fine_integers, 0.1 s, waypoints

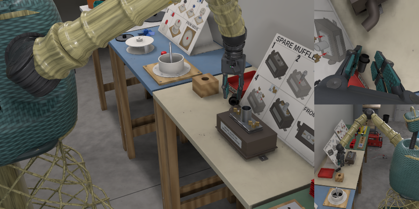R 740 -176 73, 0 0 -100, -78 63 0, 35. Base. Camera 44 -1318 812, 28 82 -50, 93 -36 -7
74005,-17630,7318,-13508,28322,12,3544,0,0,0

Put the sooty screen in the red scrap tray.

73712,-17916,5164,-12772,28643,40,3491,7,0,11
